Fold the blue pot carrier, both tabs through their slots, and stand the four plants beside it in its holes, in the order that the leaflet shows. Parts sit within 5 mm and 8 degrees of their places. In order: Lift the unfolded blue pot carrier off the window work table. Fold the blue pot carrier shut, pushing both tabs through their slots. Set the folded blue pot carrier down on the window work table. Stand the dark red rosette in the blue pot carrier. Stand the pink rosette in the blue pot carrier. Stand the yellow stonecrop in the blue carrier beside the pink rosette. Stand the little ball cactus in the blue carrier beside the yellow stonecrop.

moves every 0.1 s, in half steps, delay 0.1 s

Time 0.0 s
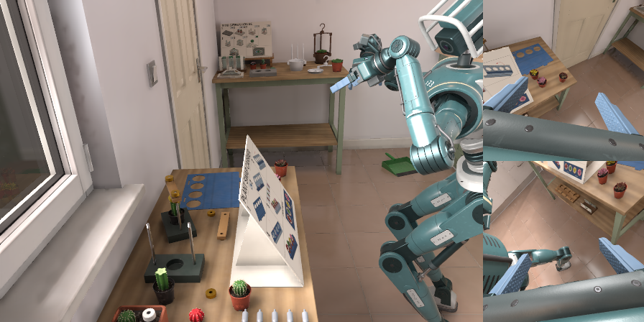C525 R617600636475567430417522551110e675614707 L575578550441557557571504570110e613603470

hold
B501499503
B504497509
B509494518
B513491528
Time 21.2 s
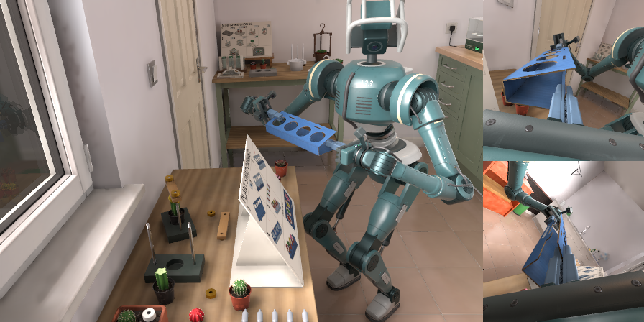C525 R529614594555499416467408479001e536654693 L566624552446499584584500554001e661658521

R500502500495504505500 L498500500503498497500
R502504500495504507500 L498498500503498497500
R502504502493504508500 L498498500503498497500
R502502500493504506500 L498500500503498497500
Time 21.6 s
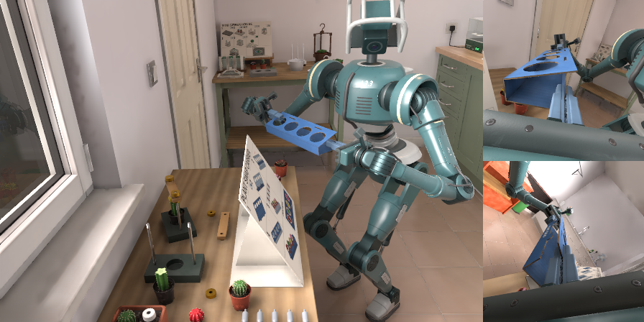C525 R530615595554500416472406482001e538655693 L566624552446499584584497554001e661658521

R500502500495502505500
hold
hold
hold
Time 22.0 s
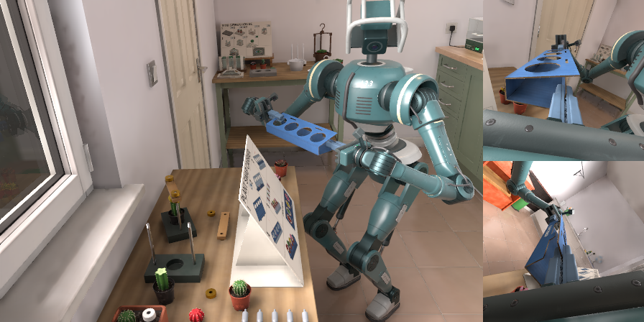C525 R530615595554499416475405484001e538656693 L566624552446500584584496554001e661658521

hold
R502500500498504500500
R502502500497504503500
R502502500495502505500
R500502498495502507500
R500504500493502508500
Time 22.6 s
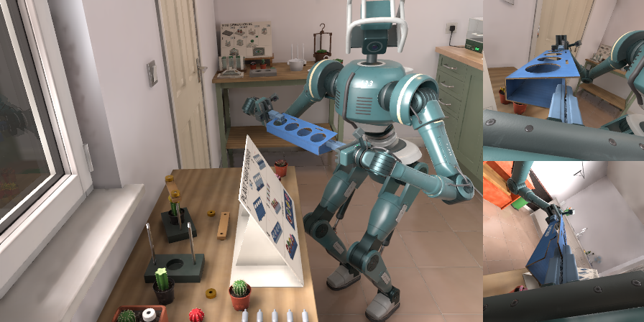C525 R530616595554500416477404486001e538656693 L566624552446500584584496554001e661658521

R500504500492504508500
R500504500492504510500
R500506498492504512500
R500506498490504512500
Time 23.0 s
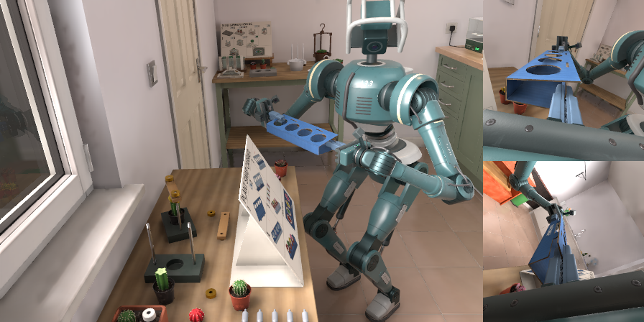C525 R531617595554500416484402490001e540657692 L566624552446500584584496554001e661658521

R500506498490504512500
R500506500490504512500
R500508500490504510500
R500506498492504510500
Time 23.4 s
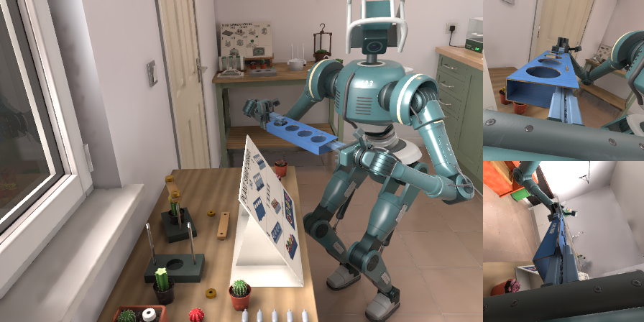C525 R531618595554500416492400495001e541659691 L566624552446499584584496554001e661658521

R500504498492504510500
R500504498492504510500
R500504498
R500502498497504505500
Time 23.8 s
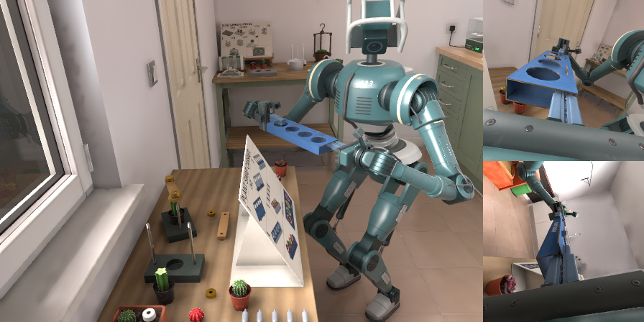C525 R531619596554499416500400501001e542660691 L566624552446500584584496554001e661658520

R500502498 L500498500
R500502498497504503500
hold
hold
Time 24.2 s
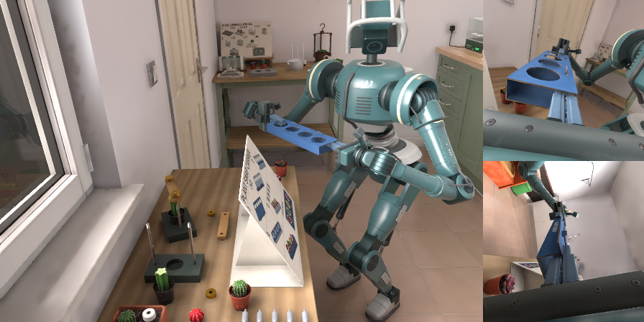C525 R531620595554499416501400502001e543660690 L566624552446500584584497554001e661658520

R498500498500502502514
hold
hold
L500500500502498500500
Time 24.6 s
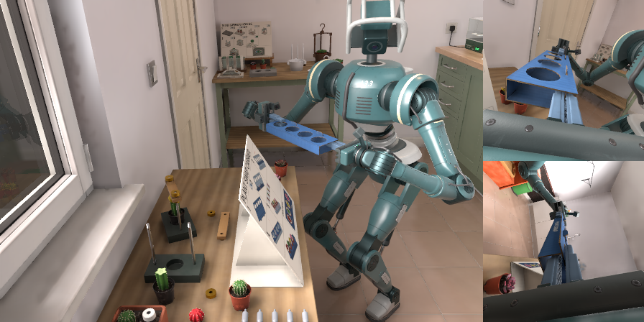C525 R531620595554500416501400501015e542660690 L566624552445500584584496554001e661658521

R499498504498500500515
R488500521
R474502539
R468498548502502500500
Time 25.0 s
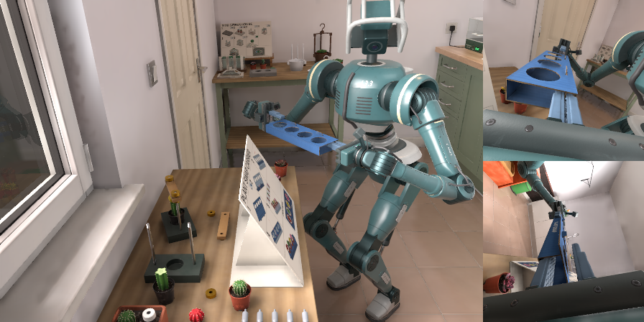C525 R529620598554499416501400502030e543659693 L566624552445499583583495555001e662658521

R469492546502504498500
R478476531504510489500
R487456513506516480505
R491438504503518469500
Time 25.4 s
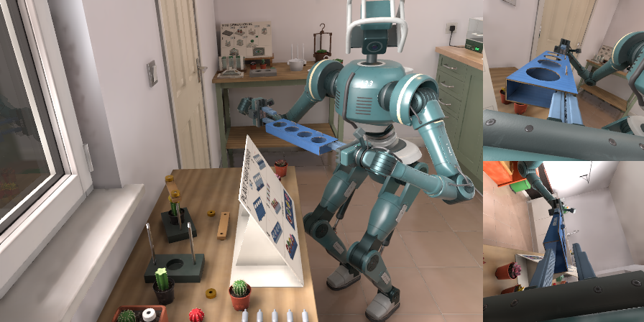C525 R523616607549498413496400500030e543657698 L566624552445499583583495555001e662658521

R493432504496514456500
R497450503487500448500
R502472502477486444500
R503484497475480440500
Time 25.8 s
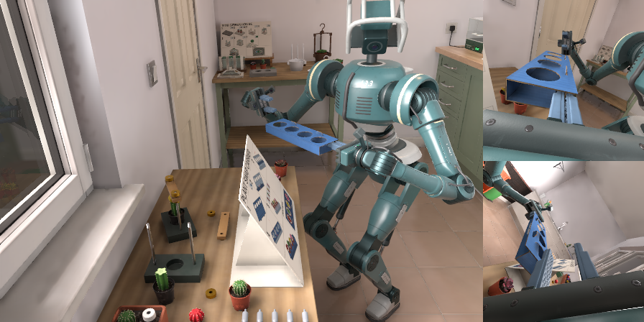C525 R522605607541483411468405504035e545658698 L566624552445499583583495555001e662658521

R503486495478478435500
R503488493483478432500
R502490491487480429500e548526485
R502490489494480428500
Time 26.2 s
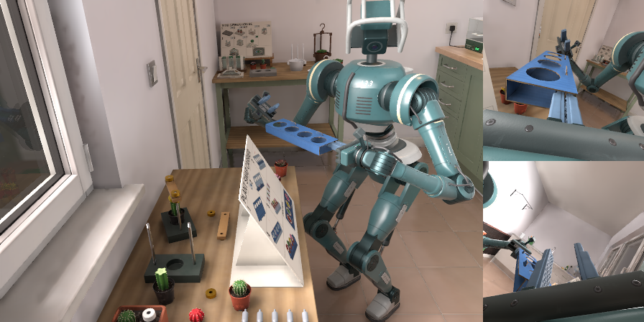C525 R523601606535445424421439508035e557667690 L566624552445499583583495555001e662658521

R501492487500478424500
R502494483508476423500
R504496481516474425500
R504500479525474429500
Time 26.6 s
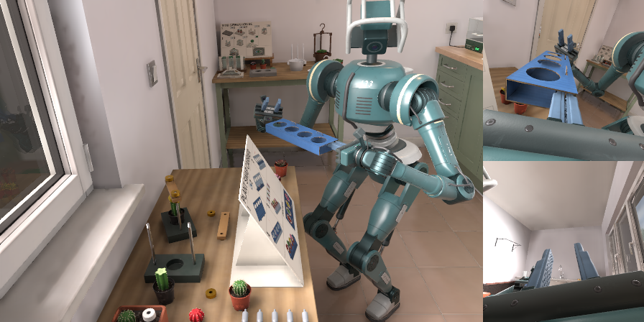C525 R523600603511433427401493491035e564667695 L566624552445499583583495555001e662658521

R505502476533474434500
R507504476541476442500
R509508476547480451500
R511510477549482461500
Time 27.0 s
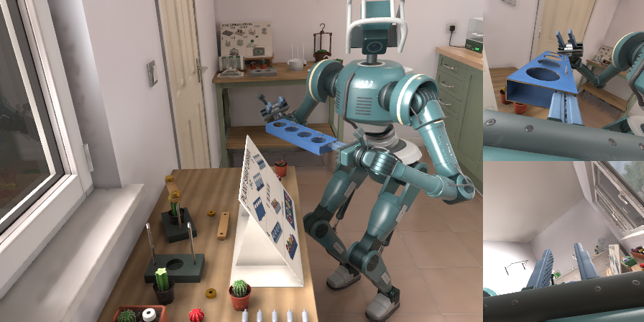C525 R524600597499453412413544478035e550649713 L566624552445499583583495555001e662658521

R512510479550484469500
R507508486538492479500
R503506493523498491500
R503504495514498497500
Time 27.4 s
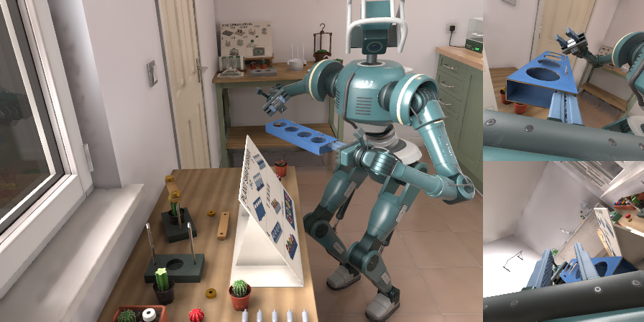C525 R526602594500482402425565488035e537624721 L566624552445499583583495555001e662658521

R503502495512498497500
R503502495512498497500
R505502495512498497500
R503504495512498497500
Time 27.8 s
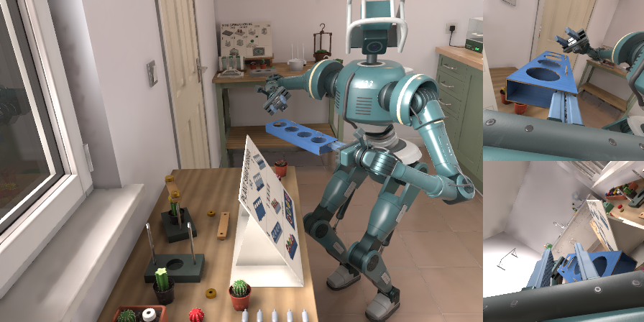C525 R527602593501491400427568493035e533613722 L566624552445499583583495555001e662658521

R502502498510500498500
R500500500508500498500
R500500500
R500502500502500500500
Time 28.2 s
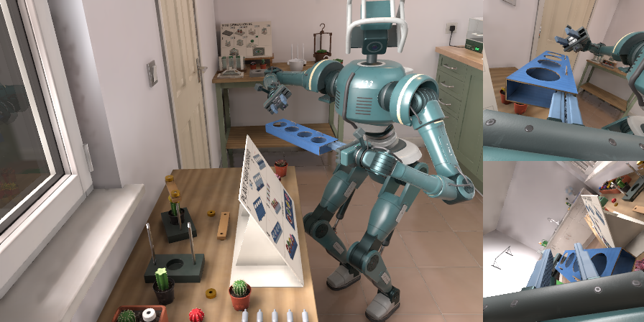C525 R527603592501499400429570498035e531604722 L566624552445499583583495555001e662658521

R500502500
hold
hold
hold
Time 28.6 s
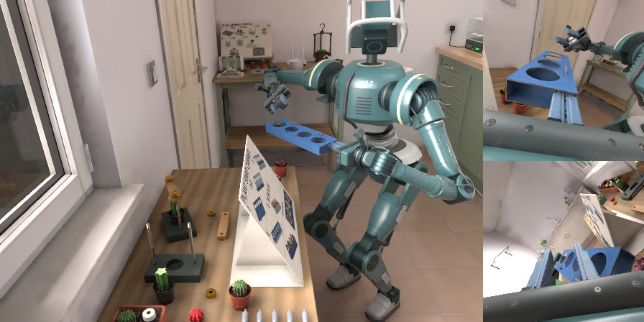C525 R527603592501499400429570499035e531603722 L566624552445499583583495555001e662658521

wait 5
R502502500
hold
hold
R500500500502500502500
R504506489524500499500e485504487 Le500500502
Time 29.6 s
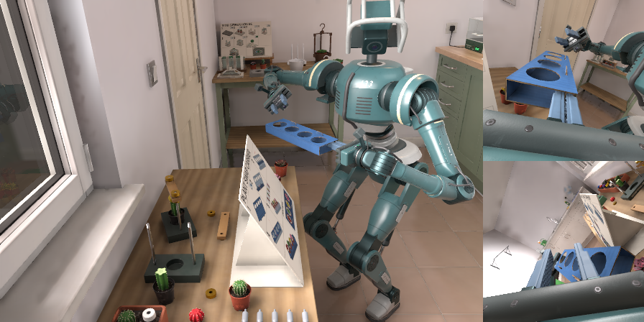C525 R528603592501500400429570499035e531603722 L566624552445499583583495555001e662658521

R510510479550502495500e460512460
R527528472577502495500e430520425
R554546468602498496500e398520381
R583558466616492499500e375506333
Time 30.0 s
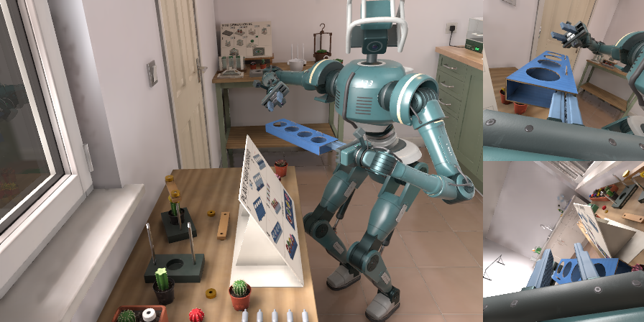C525 R521600588487509401432572515035e524605715 L566624552445499583583495555001e662658521

R594558473616492505500e378472295
R577546477603504512500e398438277 Le500498500
R548530475582520519500e438412282
R532516466560526520500e483400311
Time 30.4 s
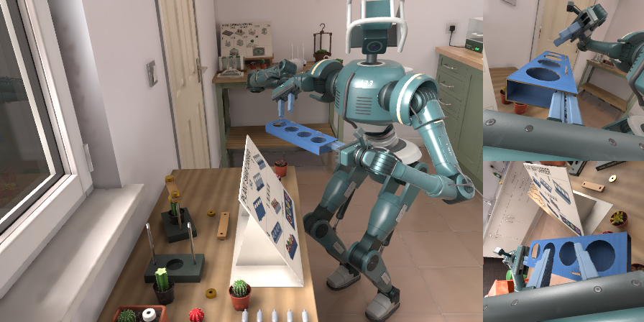C525 R536609581485569429431544558035e504595673 L566624552445499583583495555001e662658521

R529514463551528518500e512406331
R531514465545526517500e532412356
R528512469534520513500e544426392
R520508479523514509500e536446433
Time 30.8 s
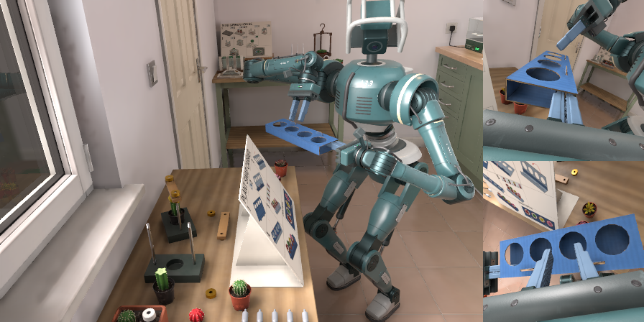C525 R542612574466585460440513579035e508580647 L566624552445499583583495555001e662658521

R510504488513508505500e523464466
R505502495e512482487
hold
R500500500
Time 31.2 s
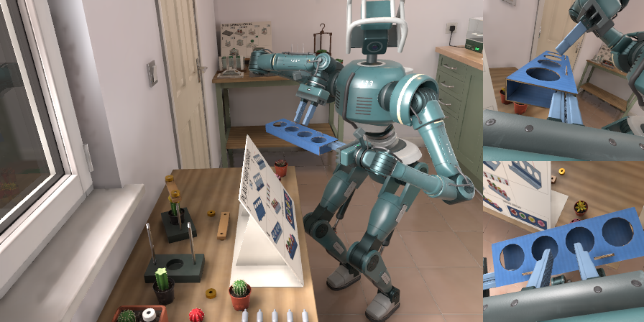C525 R545613571459587473446500584035e513571638 L566624552445499583583495555001e662658521

hold
hold
R494516493503498497500
R489538486507496494500
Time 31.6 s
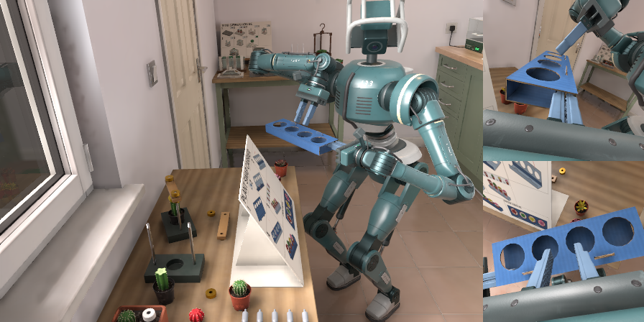C525 R545613571460587473446501584035e513572637 L566624552445499583583495555001e662658521

R484546483507496494500
R485542487
R490528494
hold
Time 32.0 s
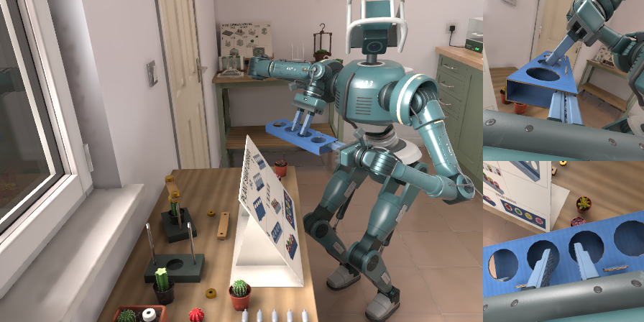C525 R541622568463590476444499583035e511577636 L566624552445499583583495555001e662658521

hold
R500498500500500500479
hold
hold
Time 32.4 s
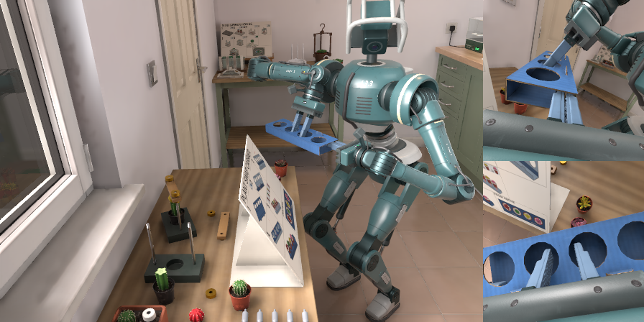C525 R541623567463590476444499583029e511578637 L566624552445499583583495555001e662658521

hold
hold
hold
R500500498500500500494 L498500500500500500515
hold
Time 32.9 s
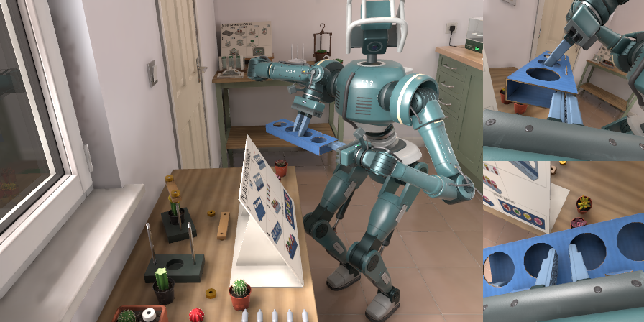C525 R541623568463590476444499583019e511577637 L566624552445499583583495555001e662658521

R500502500
hold
L505500493500500500524
L519500473
